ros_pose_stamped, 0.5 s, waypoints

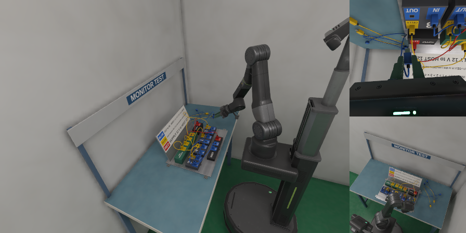R 423 -221 168, 78 -9 -61, 2 99 -12, 17. Base. Camera 120 922 920, 44 -73 -52, -88 -45 -13
pose: {position: {x: 0.4227, y: -0.2210, z: 0.1680}, orientation: {x: -0.017, y: 0.898, z: -0.060, w: 0.436}}
gripper: {position: 0.0168}
base: {forward: 0.0000, left: 0.0000, turn_left: 0.000}

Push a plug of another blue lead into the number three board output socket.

pose: {position: {x: 0.4343, y: -0.2188, z: 0.0894}, orientation: {x: -0.004, y: 0.923, z: 0.002, w: 0.386}}
gripper: {position: 0.0000}
base: {forward: 0.0001, left: -0.0001, turn_left: 0.000}
